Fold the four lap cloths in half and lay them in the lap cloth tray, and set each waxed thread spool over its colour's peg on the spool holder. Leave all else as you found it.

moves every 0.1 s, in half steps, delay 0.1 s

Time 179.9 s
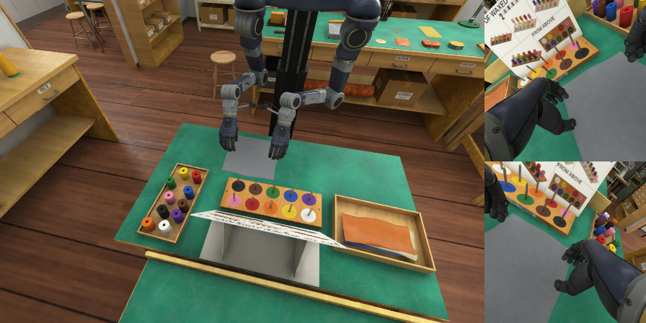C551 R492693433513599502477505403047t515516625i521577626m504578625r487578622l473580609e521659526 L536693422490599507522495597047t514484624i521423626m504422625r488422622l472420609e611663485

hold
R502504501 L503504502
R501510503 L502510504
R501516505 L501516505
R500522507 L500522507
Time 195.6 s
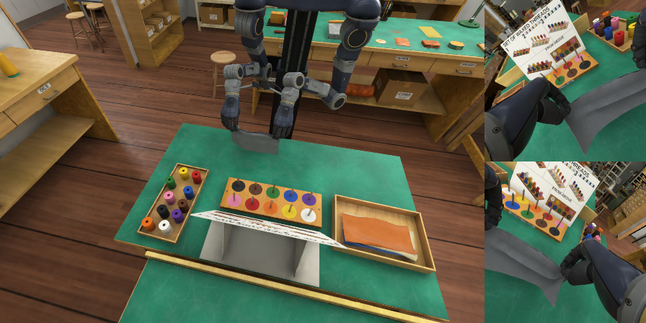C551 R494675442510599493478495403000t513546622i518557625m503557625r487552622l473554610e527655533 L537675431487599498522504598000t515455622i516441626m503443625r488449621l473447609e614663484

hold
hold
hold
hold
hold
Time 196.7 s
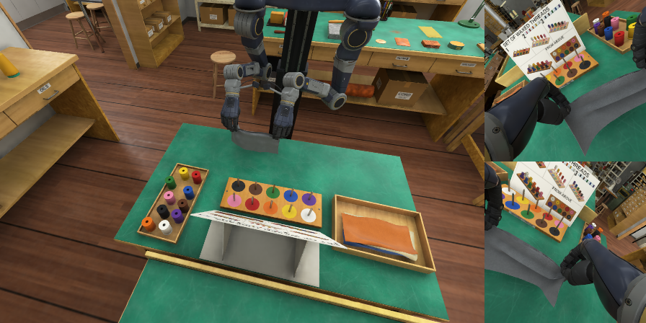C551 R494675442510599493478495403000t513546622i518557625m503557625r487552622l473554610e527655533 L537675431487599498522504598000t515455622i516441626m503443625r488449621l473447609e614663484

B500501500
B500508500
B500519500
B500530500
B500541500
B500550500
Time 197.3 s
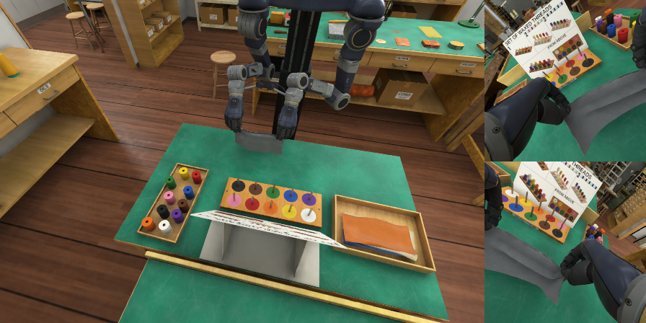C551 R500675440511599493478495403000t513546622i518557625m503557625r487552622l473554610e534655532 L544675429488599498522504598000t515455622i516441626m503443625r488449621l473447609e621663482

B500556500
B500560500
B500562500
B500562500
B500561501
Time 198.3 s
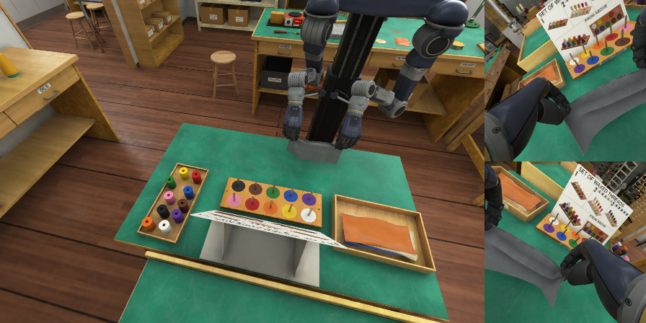C551 R562675426510599493478495403000t513546622i518557625m503557625r487552622l473554610e594655518 L606675415487599499521504598000t515455622i516441626m503443625r488449621l473447609e681663469

B500509500
hold
hold
hold
hold
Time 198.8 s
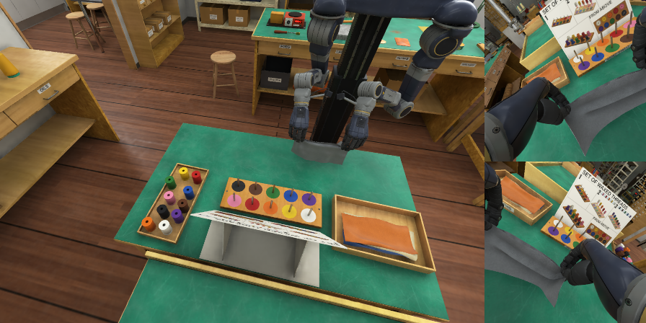C551 R566675425510599493478495403000t513546622i518557625m503557625r487552622l473554610e599655517 L609675414487599498522504598000t515455622i516441626m503443625r488449621l473447609e686663468

hold
hold
hold
hold
hold
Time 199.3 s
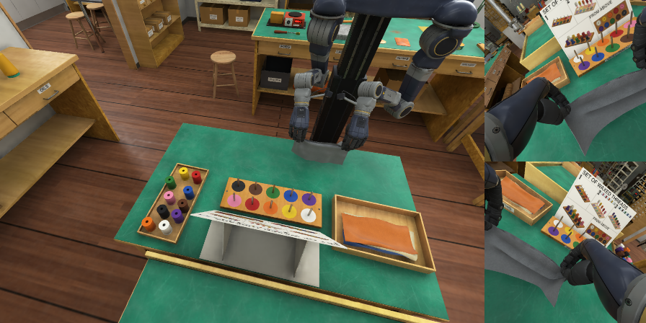C551 R567675425510599493478495403000t513546622i518557625m503557625r487552622l473554610e599655517 L610675414487599498521504598000t515455622i516441626m503443625r488449621l473447609e686663467

hold
hold
hold
hold
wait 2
R506498497 L506498497
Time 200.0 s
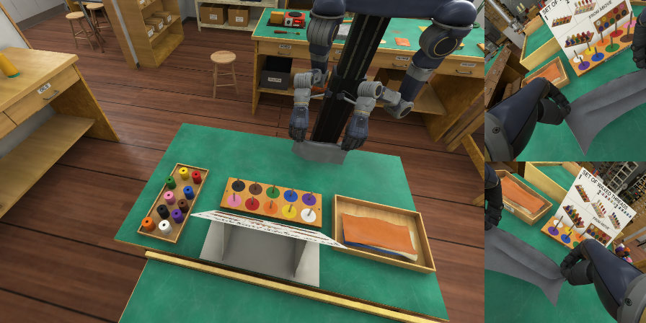C551 R566675425510599493478495403000t513546622i518557625m503557625r487552622l473554610e599655517 L610675414487599498521504598000t515455622i516441626m503443625r488449621l473447609e686663467

R514496492 L514496492
R524496486497500501500 L524496486497500501500
R531494483 L532496481
R536494477495500501500 L538494478496500500500
R541494473 L541492473495500501500
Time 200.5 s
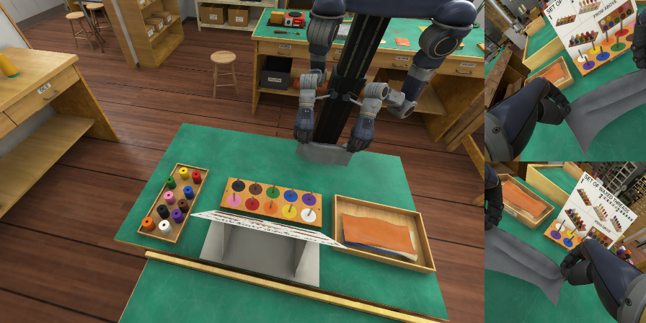C551 R572674421510599491478494403000t513546622i518557625m503557625r487552622l473554610e598655517 L616674410487599497522506597000t515455622i516441626m503443625r488449621l473447609e690663467

R544494472497498501500 L542494471496500502500
R543496470497498501500 L545498471497500501500
R543498470497500501500 L545498471i504523491
R543498470 L543498470497500501500
R545498471498500499500 L543500470
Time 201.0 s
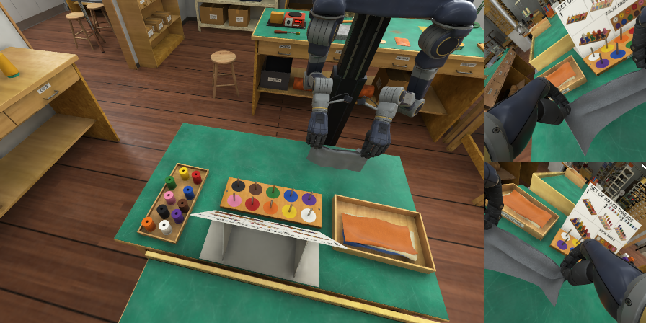C551 R585673412509599489479491403000t513546622i518557625m503557625r487552622l473554610e590658513 L629673400486599494522509597000t515455622i516441626m503444625r488449621l473447609e700661468

R545498471498500499500 L543500470
R543498470 L543498470t504473486l500501500e516496505
R541498469 L543498470
R541500469 L541498469498500499500
R541500469497500501500 L541498469t504473485r500501500
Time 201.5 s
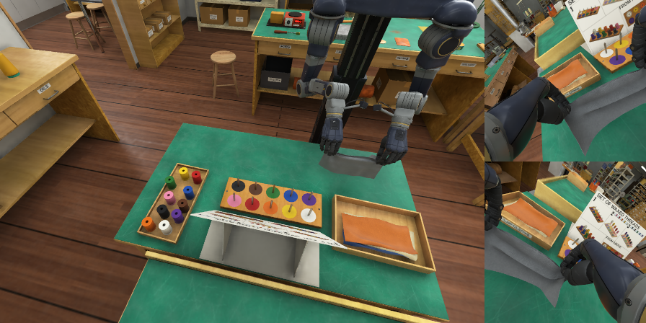C551 R597673402509599488478491403000t513546622i518557625m503557625r487552622l473554610e582662501 L641673391486599493522510597000t515455622i516441626m503443625r488449621l473448609e703660470

R539498469 L540498468
R537498468 L538500467
R537500464 L537500464497500501500
R538500462 L538500462
R539502460 L537502459
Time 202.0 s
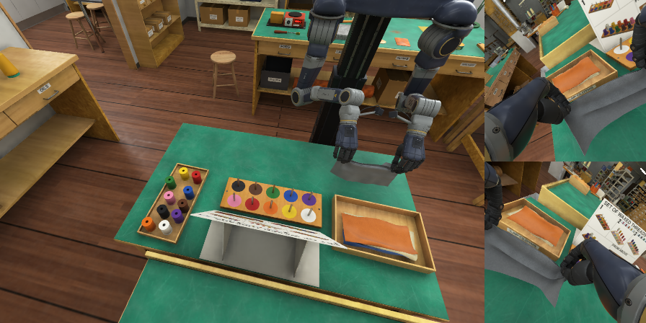C551 R607673393508599487478489403000t513546622i518557625m503557625r487552622l473554610e576663488 L650673382486599492522511597000t515455622i516441626m503443625r488450621l473448609e699661472

R537502459 L536504458
R531502458 L533504459
R525504457 L526506459e362494471
R513506457 L513506457e374484459
R503506455 L505506456
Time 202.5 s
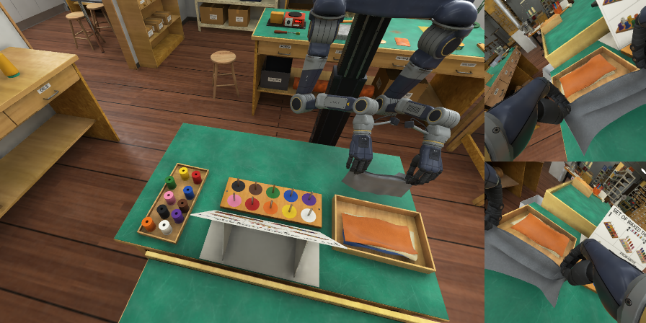C551 R616675379508599488478490403000t513546622i518557625m503557625r487552622l473554610e572660468 L659675368485599492522511597000t515455622i516441626m503443625r488450621l473448609e666661466

R498506452 L500506452
R496508451e491484460 L494508450
R493506457 L494506455
R490504462 L493502461
R491504464 L491502464
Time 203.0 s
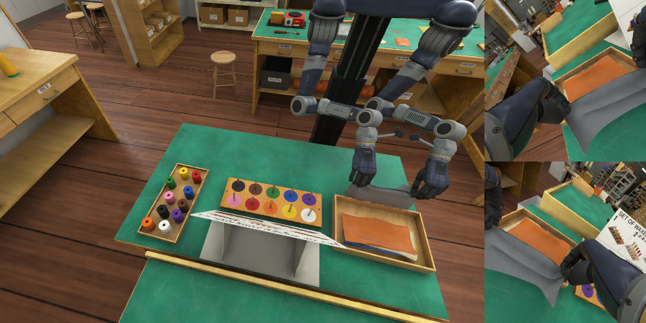C551 R614677366509599488478490403000t513546622i518557625m503557625r487552622l473554610e571656458 L658677355486599492522511597000t515455622i516441626m503443625r488450621l473448609e653656453

R492504465 L492502465
R492504465 L492504465
R492504463 L491506464
R492504463 L491506464
R492506465 L493504464
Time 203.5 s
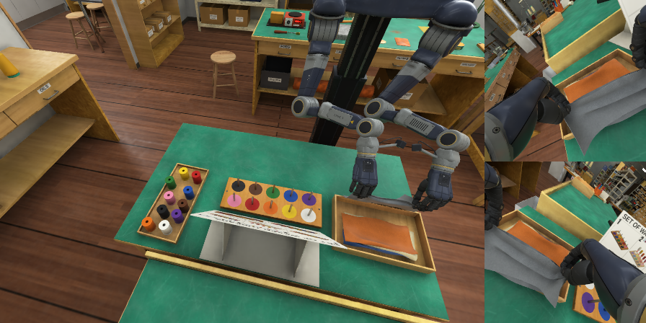C551 R612679355509599488478490403000t513546622i518557625m503557625r487552622l473554610e570652451 L655679344486599492522511597000t515455622i516441626m503443625r488450621l473448609e649652444

R492506465 L492506465
R492508465 L492508465e487478467
R490508466 L492508465500498500500e488478465
R490508466501500498500 L492508465
R492512465 L491512467501500498500
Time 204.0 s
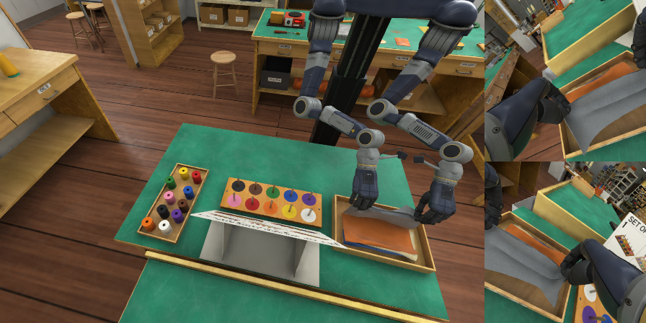C551 R610681346509599488478490403000t513546622i518557625m503557625r487552622l473554610e571649446 L653681335486599493521510597000t515455622i516441626m503443625r488450621l473448609e647648437

R493514468 L491514467
R494518471500500500500 L492518470500500500500
R493522473 L494522474
R493524475500500500500 L495524476500500500500
R495526476 L495526476
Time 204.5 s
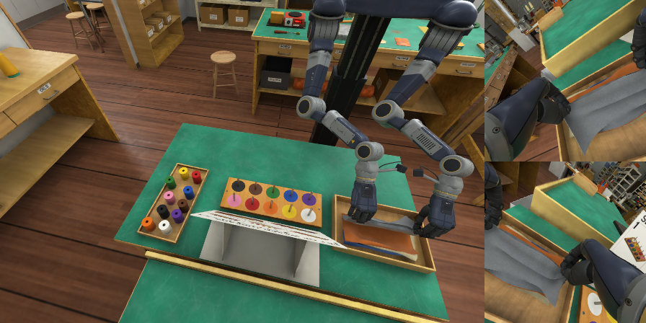C551 R608688336509599489478491403000t513546622i518557625m503557625r487552622l473554610e573644438 L651688325486599494522509597000t515455622i516441626m503443625r488450621l473448609e648643428

R494528478503500499500 L495528476501500498500
R493528480 L495528481503500499500
R496524484503500499500 L496524484
R497520489 L497518489503500499500
R497512494 L499512495
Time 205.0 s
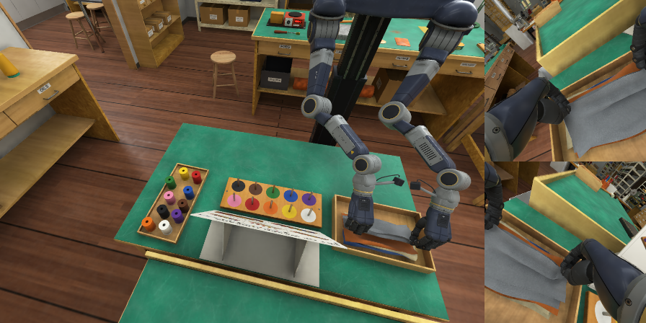C551 R607695330510599492479494402000t513546622i518557625m503557625r487552622l473554610e576639433 L650695319487599497522506597000t515455622i516441626m503443625r488450621l473448609e651640422

R497508498500500500500 L498508496
hold
hold
R501498503
hold
hold
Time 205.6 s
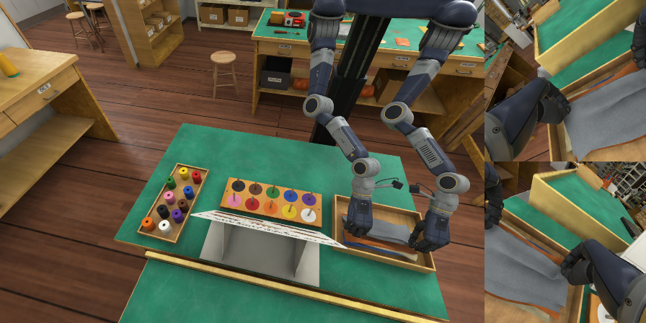C551 R606697330510599492479494402000t513546622i518557625m503557625r487552622l473554610e577638433 L650697318487599497522506597000t515455622i516441626m503443625r488450621l473448609e651640421

hold
R498496503
L498498503
R498498503
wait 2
R499500502i502480492 Li504523491m501509496
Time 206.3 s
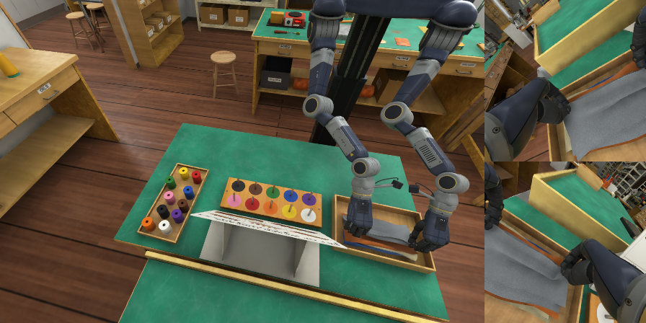C551 R606696330510599492479494402000t513546622i518557625m503557625r487552622l473554610e577638433 L649697319487599497522506597000t515455622i516441626m503443625r488450621l473448609e651640421

R500500500497500501500t505517491i502485494m502494497r500502500l500502500 L500500500497500501500t503482491i504519493m501506497r500497501l499498500
R500498500495500501500t503498499i502497498m501502499r500508500l499508500 L500500500495500501500t501501499i505505498m501498499r500491501l500493500
R499500502495500501500t501489502i501502499m501502500 L500500500495500501500t499510502i504502499m500498500r500492500l500494500
Rt501480503i501510500m500510501r500511500l501509500 Lt498519502i502492499m500490500r500486500l501490500
R499498502t501484503i500507501m500505501r500505500l501505500 L499498502t497514502i501495499m500496500r500495500l500494500
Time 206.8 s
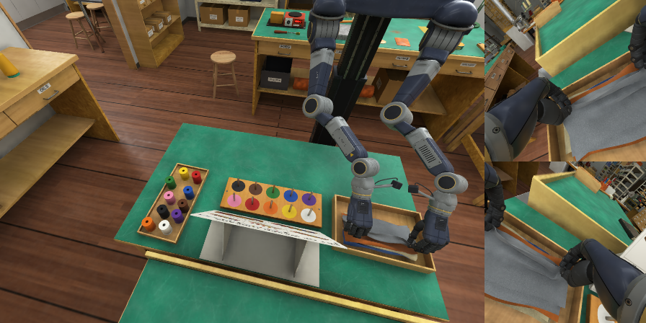C551 R606697329509599489479492403000t515543622i521557625m504558624r487558622l472560610e577639433 L649697318486599494522509597001t517458622i520442626m504441625r488443622l473442609e651641422

R500496500t500486501i500511501m500510501r500509500l501508500 L500496500t499514501i501489500m500490500r500491500l500489500
R500496500t500497500i500502500m500502500r500504500l500505500 L500494500t500503500i500497500m500498500r500497500l500494500
R499494502t500495500i500506500m500507500r500508500l500509500 L499494502t500506500i500492500m500493500r500491500l500490500
R499490502t500499500i500502500m500502500r500503500l500504500 L499492502t500502500i500497500m500497500r500496500l500495500
R499488502t500494500i500506500m500506500r500506500l500507500 L499486502t500506500i500494500m500494500r500493500l500493500
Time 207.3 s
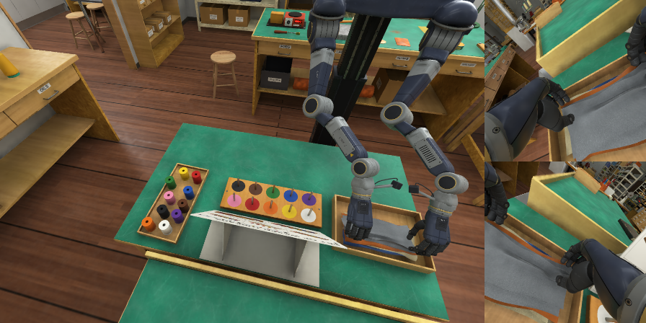C551 R606696329509599489479491403028t515525624i521568625m504568625r487568622l473570610e577639433 L649696318486599494522509597027t515475624i521432625m504432625r488432622l473430609e651641421

R500484504t500497500i500502500m500502500r500502500l500502500 L501482503t500503500i500497500r500497500l500497500
R500478504t500494500i500505500m500505500r500505500l500505500 L500478504t500505500i500495500m500495500r500495500l500495500
R500472507t500497500i500503500m500503500r500503500l500502500 L500474507e489492498
R501468510501500498500t500496500i500505500m500505500r500505500l500505500 L501468510503500499500t501504500i500496500m500496500r500496500l500496500
R500470512503500499500i500503500e489494496 L500468512
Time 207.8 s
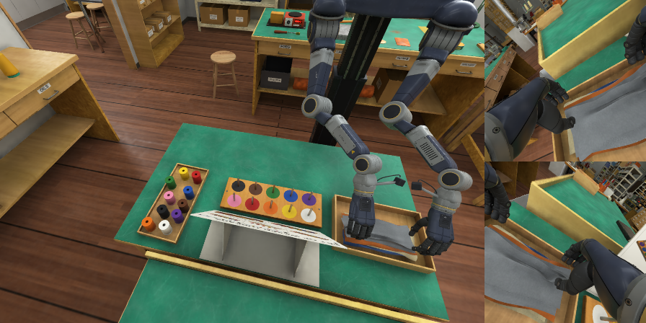C551 R606690329509599489478491403042t515518624i521575626m504575626r487576622l473577610e575639434 L650691318486599494522509597042t514482624i521424625m504424625r487424622l473422609e649639422

R499480509t500498500 L502480508
Lt500501500
hold
hold
R505500507503500499500
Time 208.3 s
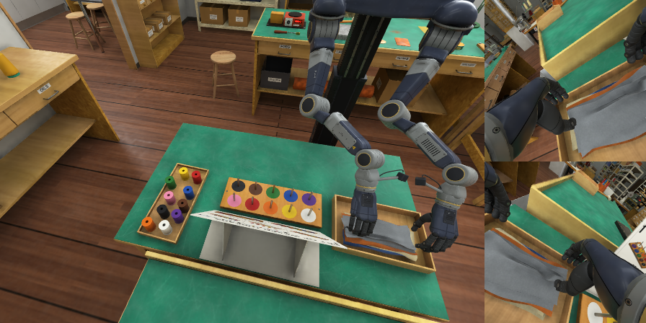C551 R606687330510599490478493403047t515516624i521578626m504578626r487578622l473581610e574639434 L650687319487599495522507597046t515484624i521422625m504422625r487422622l472420609e648639422

R508502514
R511506520
R513512526503500499500
R518516529505500499500
R521522531505500499500
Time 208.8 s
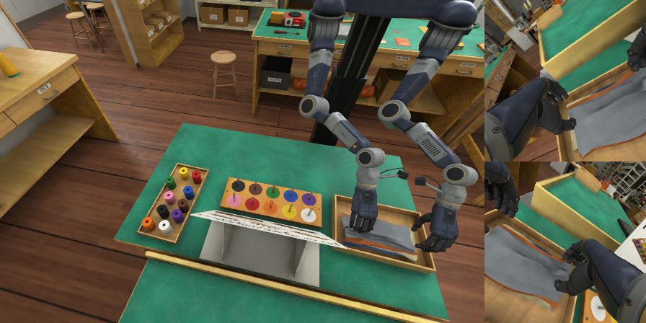C551 R610690336510599494478496402047t515516624i521578626m504578626r487578622l473581610e574642436 L650687319487599495522507597046t515484624i521422625m504422625r487422622l472420609e649639422

R521524531505500499500
R521528528
R521530524503500499500
R520532521
R512530516
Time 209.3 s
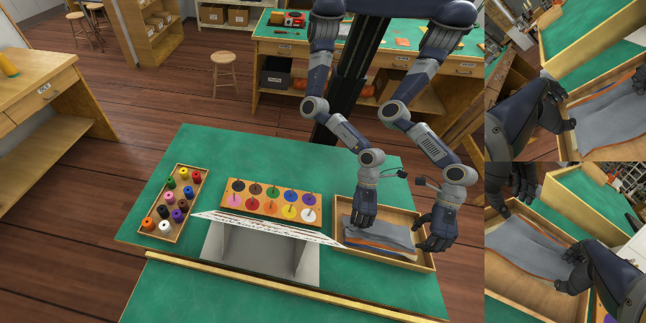C551 R615697342511599497478499402047t515516624i521578626m504578626r487578622l473581610e576644439 L650687319487599495522507597046t515484624i521422625m504422625r487422622l472420609e649639422

R506526510
R503518506
R502512504
hold
hold
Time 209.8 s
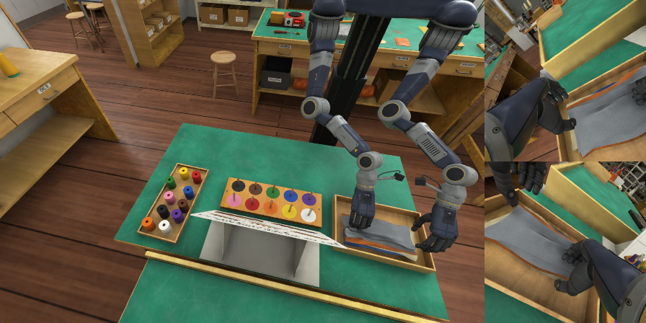C551 R617703344511599497478499402047t515516624i521578626m504578626r487578622l473581610e577645440 L650687319487599495522507597046t515484624i521422625m504422625r487422622l472420609e649639422

R498498503
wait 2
R499498502507500500500
R500500500513500498500
R502498504511500497500
R503498511508500498500
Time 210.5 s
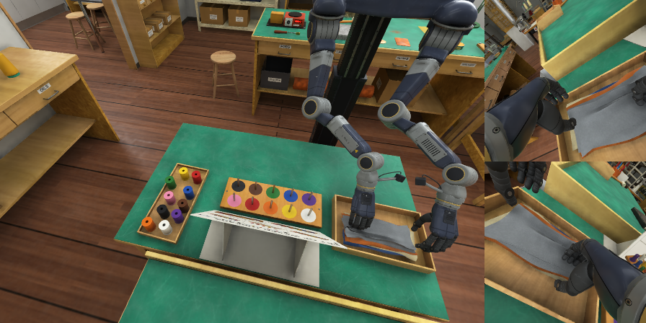C551 R617704344512599503478505403047t515516624i521578626m504578626r487578622l473581610e578643438 L650687319487599495522507597046t515484624i521422625m504422625r487422622l472420609e649639422

R503498515
R503498515m500499500
R502500517
R501500514
R501500510
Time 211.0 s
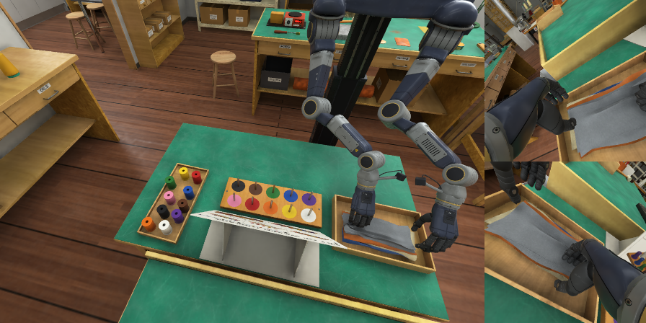C551 R618703347513599505478508403047t515516624i521578626m504578626r487578622l473581610e578645440 L650687319487599495522507597046t515484624i521422625m504422625r487422622l472420609e649639422

hold
Rm500499499
hold
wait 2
R499490502
R499478502498500499500
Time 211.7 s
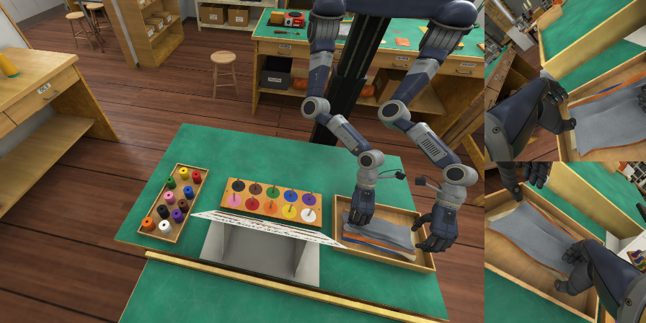C551 R618703348513599506478508403046t515516624i521578626m504577625r487579622l473581610e578645440 L650687319487599495522507597046t515484624i521422625m504422625r487422622l472420609e649639422

R499462502496500500500m500500501
R497452505495500501500
R492442509492500502500
R486438515491500504500e481506510
R483444525493500505500e478508515
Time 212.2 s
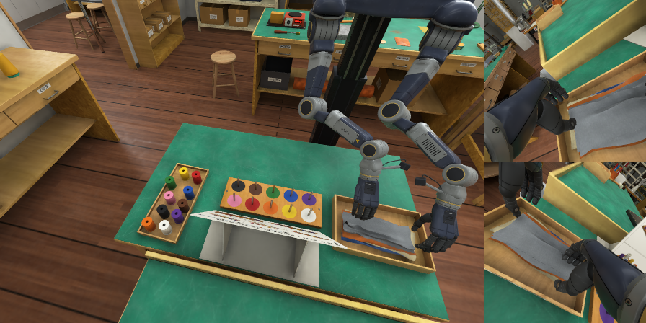C551 R616689349511599499478502402046t515516624i521578626m504577626r487579622l473581610e574647443 L650687319487599495522507597046t515484624i521422625m504422625r487422622l472420609e649639422

R478450534494500506500
R476462537496498507500
R478472534
R484482528498500503500
R489490519
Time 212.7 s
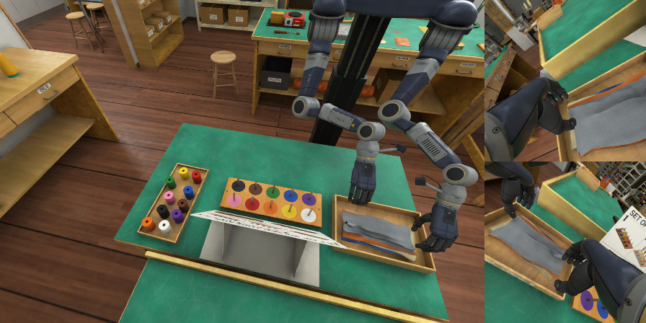C551 R610680358507600495478496402046t515516624i521578626m504577626r487579622l473581610e570651450 L650687319487599495522507597046t515484624i521422625m504422625r487422622l472420609e649639422

R496496511
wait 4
R499498502
Rt500499500i500501500m500501500
Rt500493501i500508501m500505500r500494498l500498500
Rt500483501i501517501m501514501r501477487l502483497
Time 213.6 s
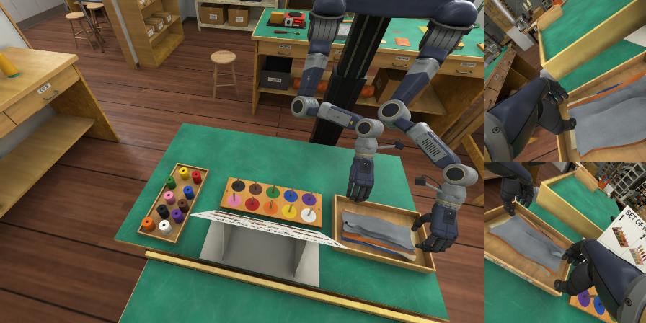C551 R609679359506600495478496402047t515516625i521578626m504578626r487578622l473581610e569652451 L650687319487599495522507597046t515484624i521422625m504422625r487422622l472420609e649639422

Rt500477499i502524499m502522500r502465468l505466483
Rt500479497i502517498m502523499r502471454l506462462
Ri502511498r502485462l504478457
Rt500494499l501493472
Rl500499489
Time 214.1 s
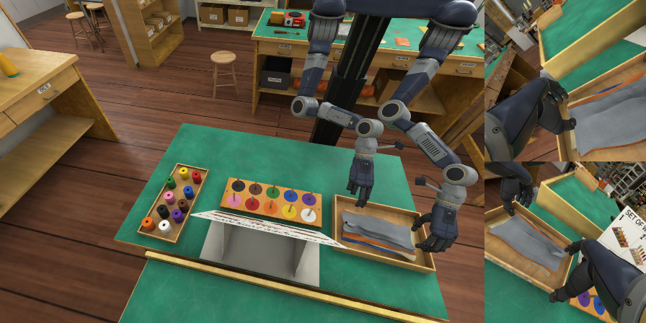C551 R609679359506600495478496402096t515490623i523603625m506604625r490541576l479539574e569652451 L650687319487599495522507597046t515484624i521422625m504422625r487422622l472420609e649639422

Rr500500495l500500495
Rl500500496
Rr500500498l500501497
Rr500500499
R499498506 L501496505
